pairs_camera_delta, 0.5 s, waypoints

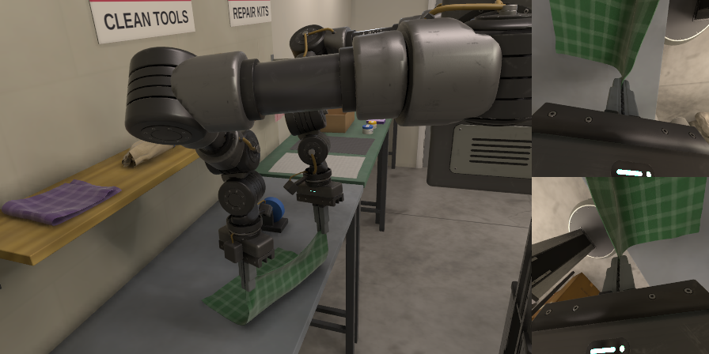R 144 129 998, 13 96 26, -73 -8 68, 2. L -36 220 816, 4 93 37, 74 22 -63, 2. Base. Camera 637, -8 -92 -38

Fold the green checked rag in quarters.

R: position x=-24 y=+5 z=+26 rotation rx=-1.5 ry=+0.9 rz=-2.8 grip=-1 | L: position x=-25 y=+6 z=+23 rotation rx=-5.8 ry=+0.0 rz=+0.5 grip=-2 | base forward=+0 left=+0 turn_left=+0.0
